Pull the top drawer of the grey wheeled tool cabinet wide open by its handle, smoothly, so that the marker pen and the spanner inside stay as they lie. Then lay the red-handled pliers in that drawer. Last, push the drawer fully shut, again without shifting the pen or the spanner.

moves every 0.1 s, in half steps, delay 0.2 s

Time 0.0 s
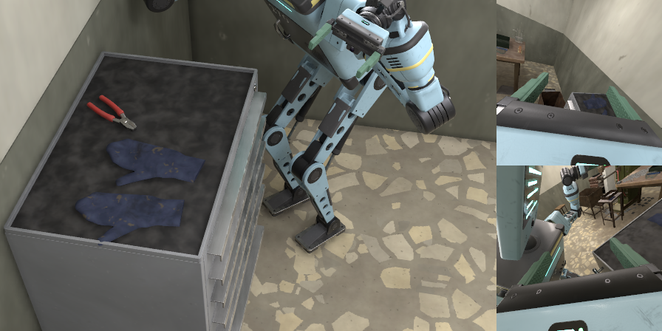C545 R459745690580529447441518421110e429803743 L547732562441506420420481557110e614797596

hold
L497512503503502503500
L490530507508504506500
L484552509512506510500
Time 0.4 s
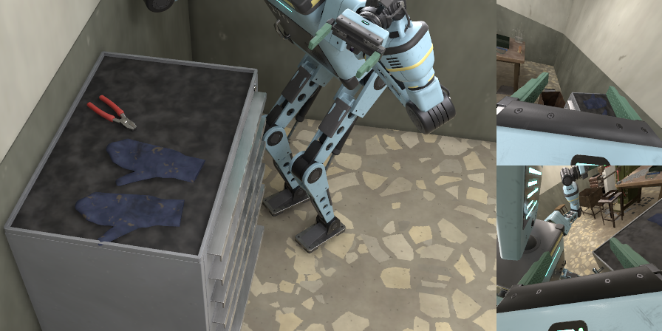C545 R459745690580529447441518421110e429803743 L547732562441506420420480557110e614797596

L478570515518508513500
L475580518523508519500
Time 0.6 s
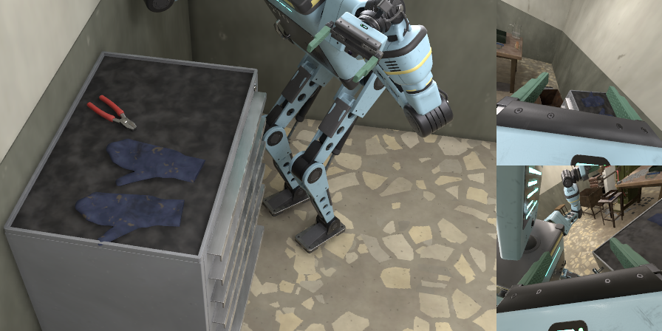C545 R459745691580529447441518421110e429803743 L546735563440507421421477558110e613799596

L473582517526510519500
L474582516526512519500
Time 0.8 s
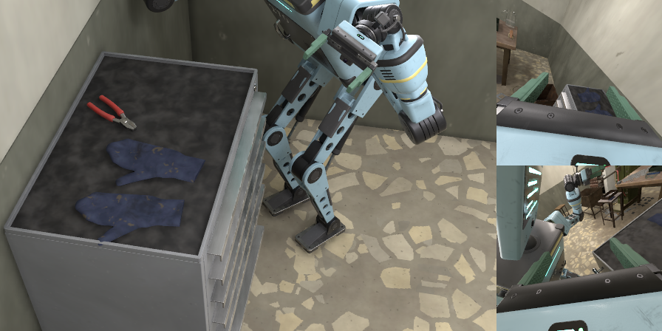C545 R459745690580529447441518421110e429803743 L543745565436510423425467558110e611807597

L475578518526512522500
L475576518526512522500
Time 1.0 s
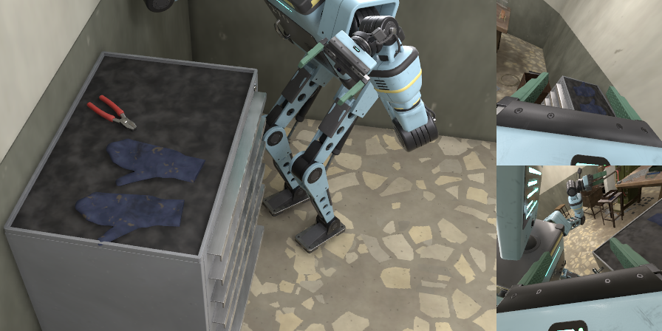C545 R459745690580529447441518421110e429803743 L541751566434511426429459557110e608815599

L475574518528512521500e462580544
L477572516528510521500e461576550
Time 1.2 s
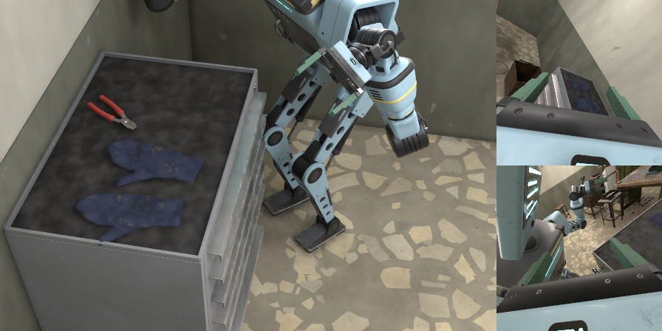C545 R459745690580529447441518421110e429803743 L538762568428513431437445555110e604825603

L477570516528510521500e464572555
L478570518528512521500e468570563
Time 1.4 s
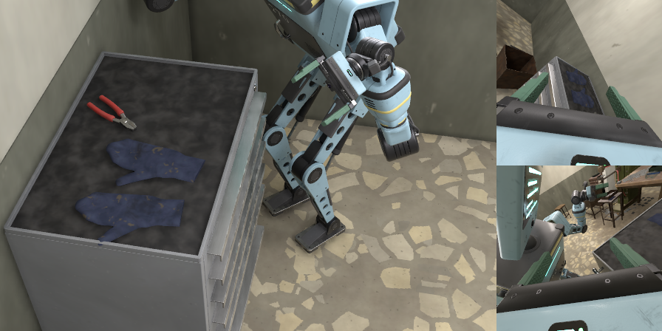C545 R459745690580529447441518421110e429803743 L536768570425514435443437553110e601834607

L478570518526512522500e469566570
L477570516525512521500e471560574
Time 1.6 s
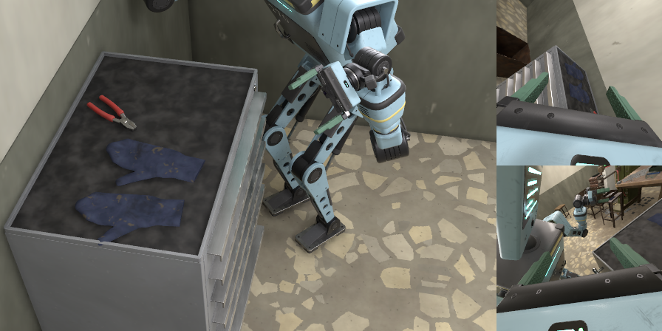C545 R459745690580529447441518421110e429803743 L533776571422514439450428548110e597842613

L477570516528512521500e469554578
L477570516528512521500e469548581
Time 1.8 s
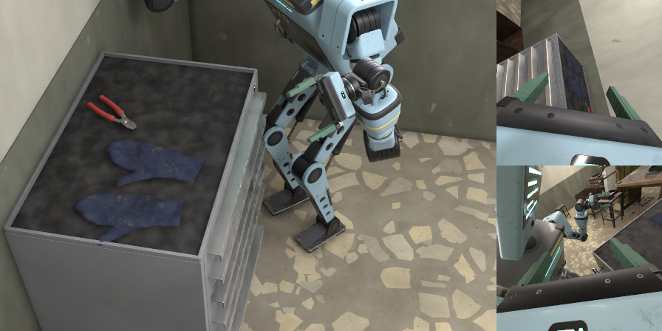C545 R459745690580529447441518421110e429803743 L530785574417513445460418541110e593849621

L475570515528510521500e470542582
L473572515526510519500e473536583
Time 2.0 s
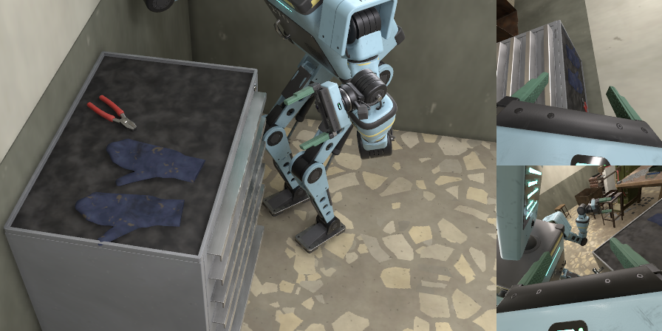C545 R459745690580529447441518421110e429803743 L528793576414512451469411533110e590855630

L471574513525512521500e472530581
L469576510525512521500e470524577
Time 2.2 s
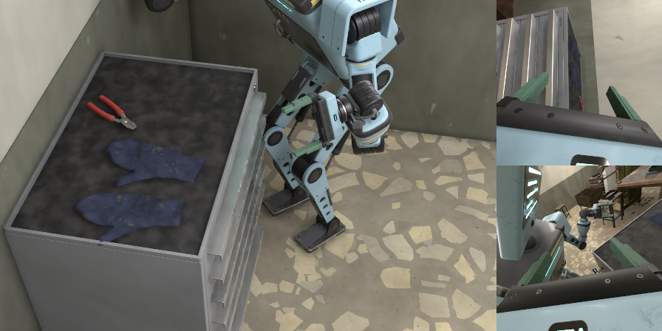C545 R459745690580529447441518421110e429803743 L525801577411509455477406525110e587860639

L464572509525510521500e471516565
L462566506522508518500e473510553
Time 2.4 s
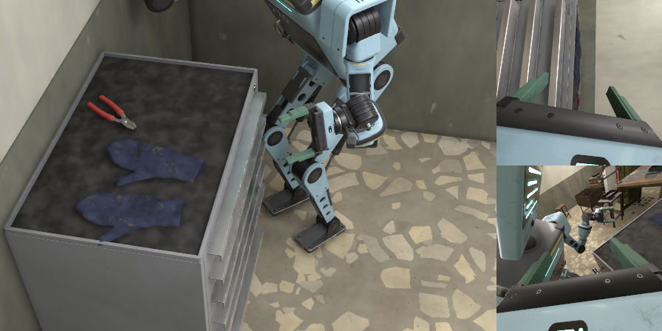C545 R459745690580529447441518421110e429803743 L522809579409506460486403517110e584863648

L462556500518506513500e472506537
L463544496514506509500e474502522
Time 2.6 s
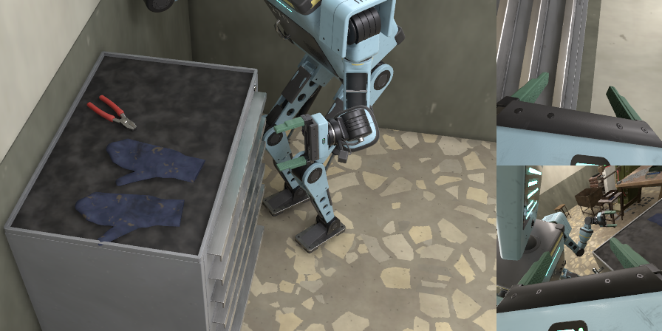C545 R459745690580529447441518421110e429803743 L517816580407503464494401508110e580865655

L465534492
L472524493503502503500
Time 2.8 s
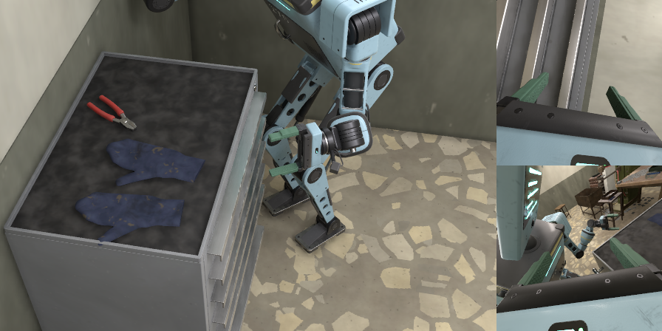C545 R459745690580529447441518421110e429803743 L514821579406501466498400504110e577866660

L480516494501500501500
L487508495
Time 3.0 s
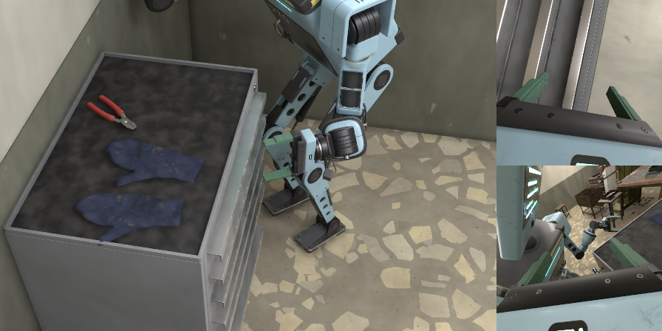C545 R459745690580529447441518421110e429803743 L509825578405500467500400501110e575866661

hold
hold
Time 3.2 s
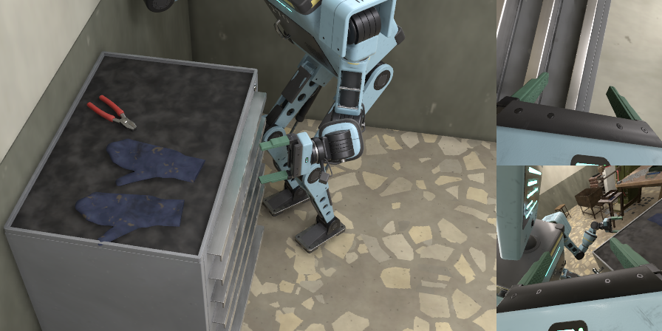C545 R459745690580529447441518421110e429803743 L508827578405500467501400500110e574866661

L499500499500500500460
L478504491500500500460
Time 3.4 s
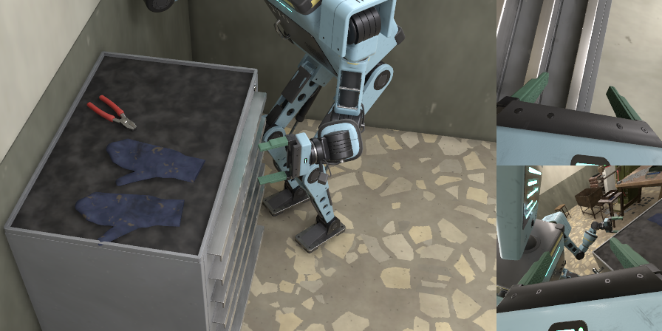C545 R459745690580529447441518421110e429803743 L507827578405500467500400500110e573866661

L455508481500500500460e469498485
L448508480500500500460e462496483
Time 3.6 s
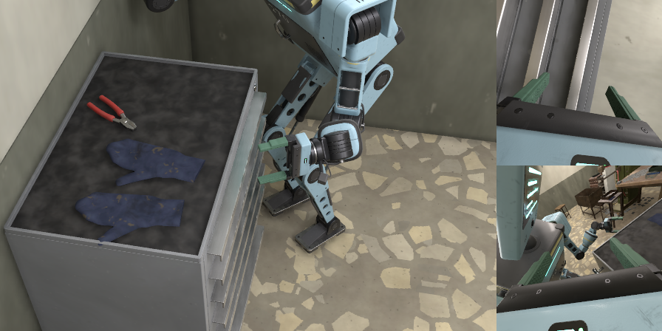C545 R459745691580529447441518421110e429803743 L507827577406500467500400500100e573866661

L453508481500500500460e468496483
L471506486500500500460e482496489
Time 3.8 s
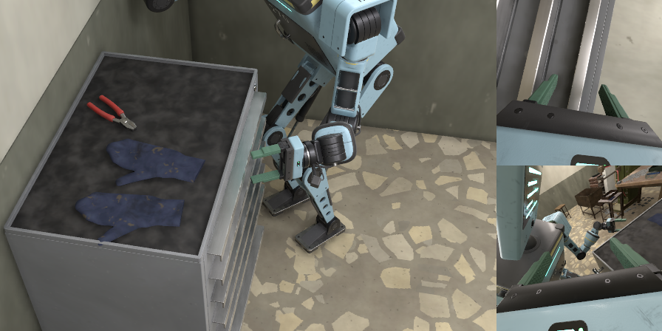C545 R459745690580529447441518421110e429803743 L501828575405499467501400500071e570866659

L489504494499500499460
L497500500499500499465
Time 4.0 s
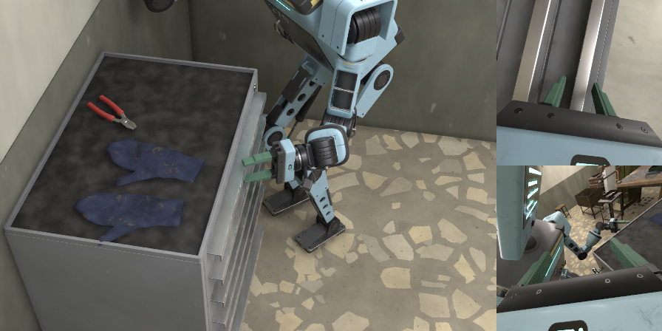C545 R459745690580529447441518421110e429803743 L496829573405499468501400500042e567865657

L497510500
L497510500501500499500
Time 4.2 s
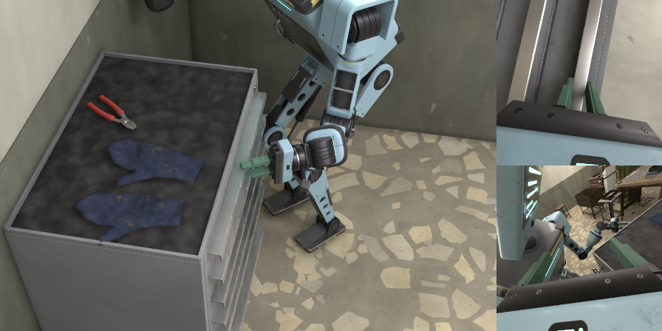C545 R460745691580529447441518421110e429803743 L496828573405499468501400501024e566865656

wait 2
L500508500
L501504499
L507502499
L514498498
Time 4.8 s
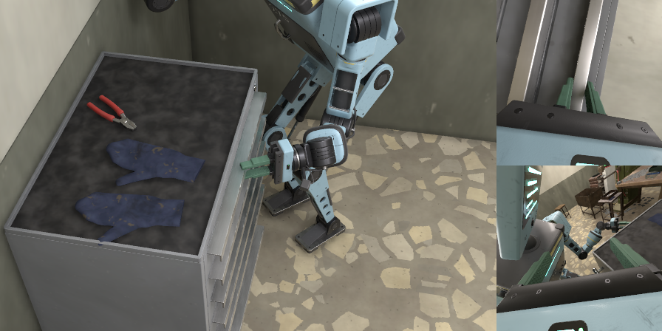C545 R460745691580529447441518421110e429803743 L496828573405499468501400500024e566865656

L526498495
L536498494
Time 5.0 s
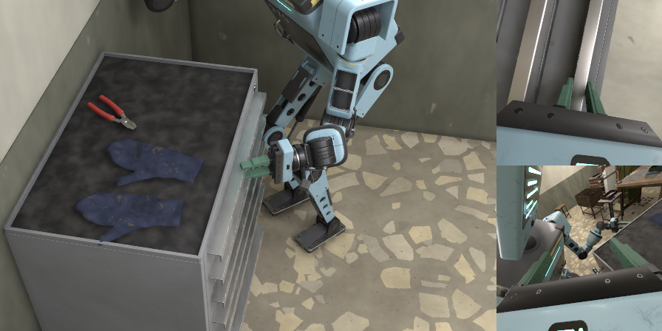C545 R459745691580529447441518421110e429803743 L496828573405499468501400500024e566865656

L548498490
L558498489e529502493
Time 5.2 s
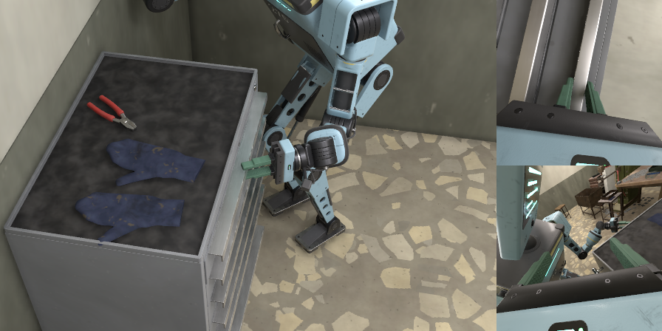C545 R459745690580529447441518421110e429803743 L497828573405499468501400500024e567865656

L563498488
L567498487
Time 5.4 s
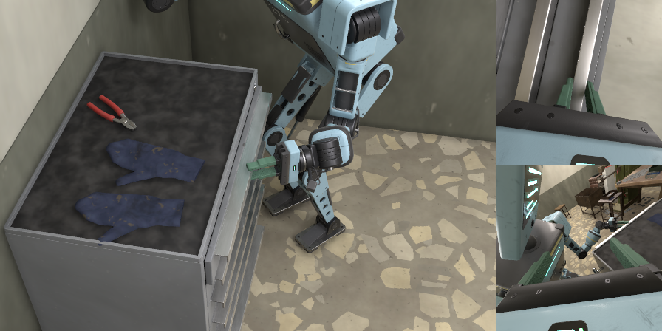C545 R459745690580529447441518421110e429803743 L501828572405499468501400500024e570865656

L573498487
L578498484
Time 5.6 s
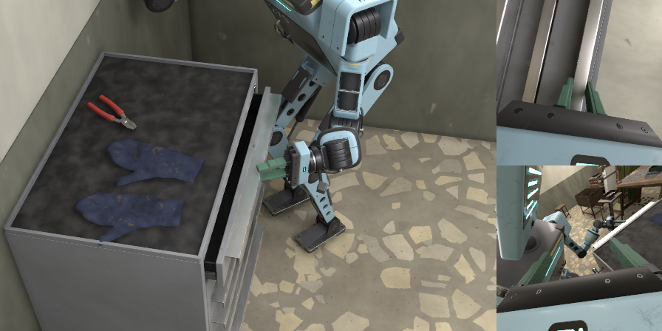C545 R459745690580529447441518421110e429803743 L508828571405499468501400501024e573865655

L583498483e543494490
L584498485e540494490
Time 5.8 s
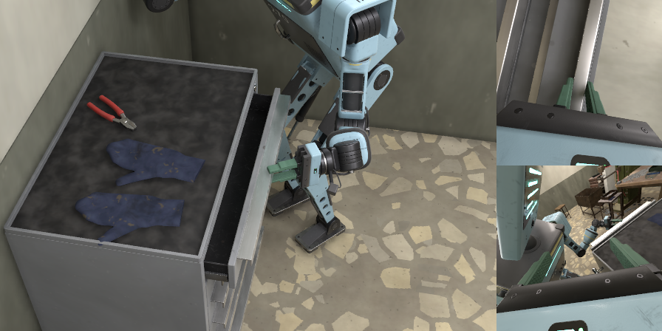C545 R459745690580529447441518421110e429803743 L515828569405499468501400501024e577865654

L583498483e541492489
L583498483e543492487
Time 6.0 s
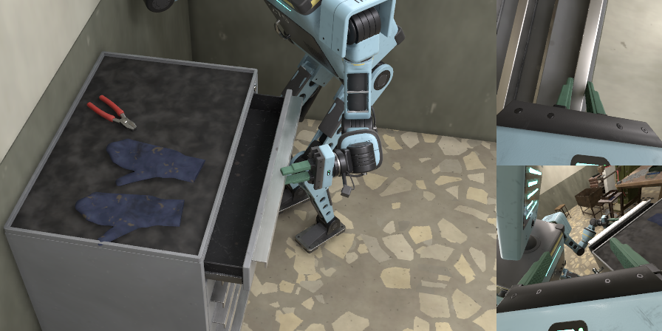C545 R459745690580529447441518421110e429803743 L521828568405499468501400501024e582865653

L584496482e543490487
L584496482e542488486
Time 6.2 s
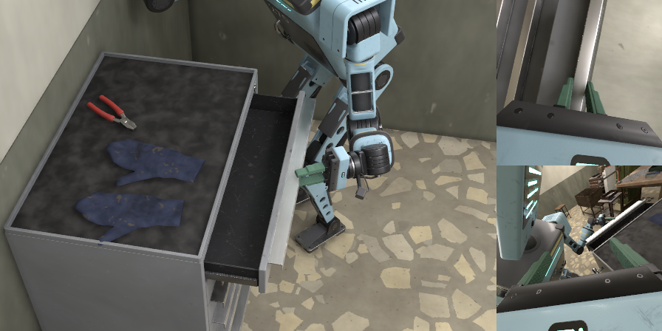C545 R459745690580529447441518421110e429803743 L532828566405499468501400501024e586864652

L584496482
L583496483
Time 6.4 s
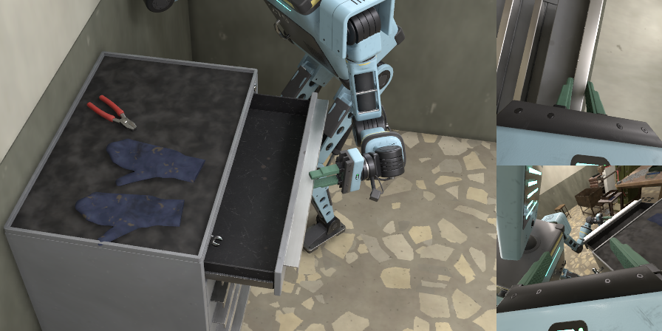C545 R459745690580529447441518421110e429803743 L541828564405499468501400501024e591863651

L581496482
L581496482
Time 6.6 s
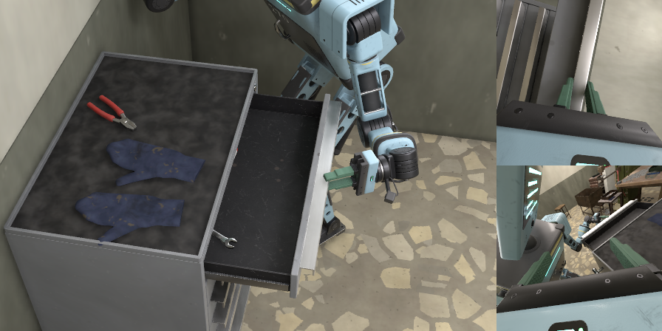C545 R459745690580529447441518421110e429803743 L550828563405499469501400501024e595861649

L580496483
L576496481
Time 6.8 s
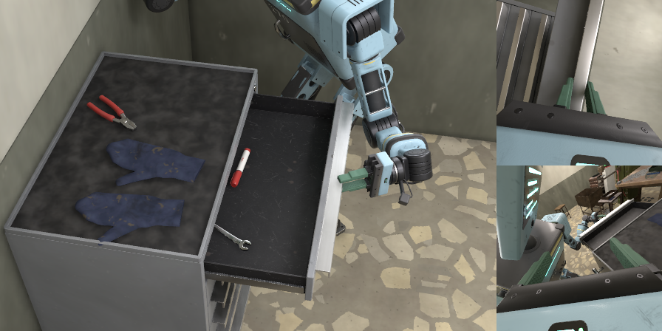C545 R459745690580529447441518421110e429803743 L556828562405499469501400501024e599860648

L567496484
L560496485501496499500
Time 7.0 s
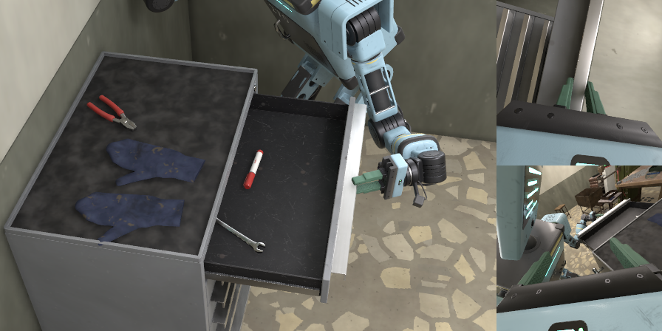C545 R459745690580529447441518421110e429803743 L567828560405499469501400501024e603858646

L546496487
L537496490
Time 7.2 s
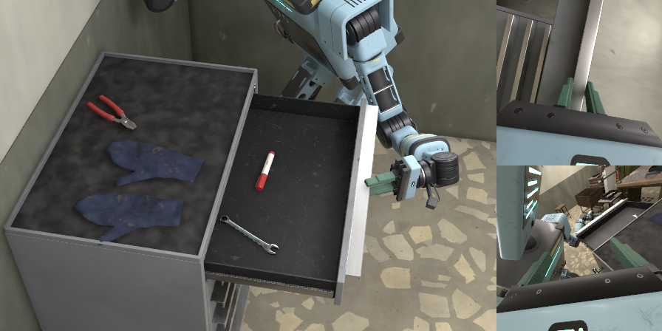C545 R459745690580529447441518421110e429803743 L574828558405499469501400501024e607856644

L524496491
L516496493
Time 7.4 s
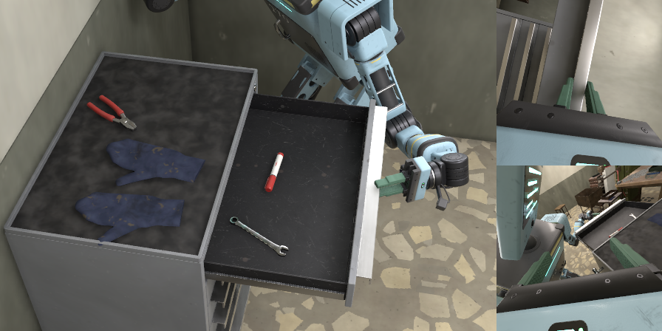C545 R459745690580529447441518421110e429803743 L580828557405499469500400501024e609855643

L506496495
hold
